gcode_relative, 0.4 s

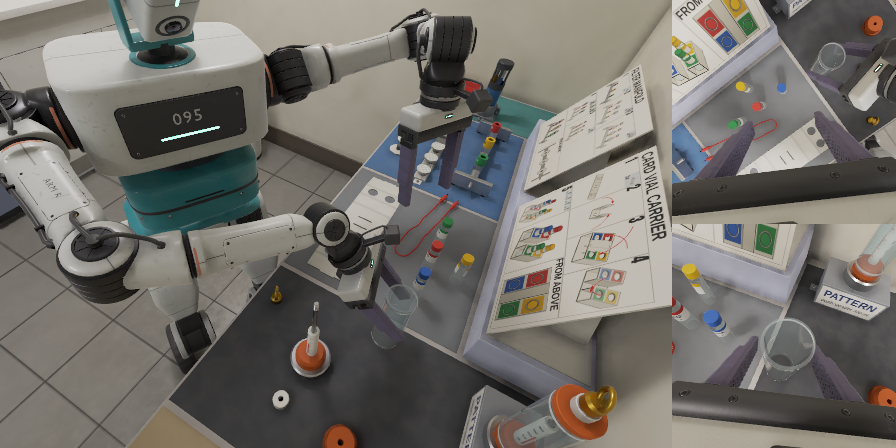R 533 230 904, 47 43 -77, 67 -74 0, 81. L 405 350 1077, 21 0 -98, 0 -100 0, 96. Base. Camera 712 -101 1514, -53 42 -74, 54 84 10

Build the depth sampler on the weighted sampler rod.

T1 G91 G1 X0.4 Y-0.3 Z-0.7 A0.0 B0.0 C0.0 S52.1
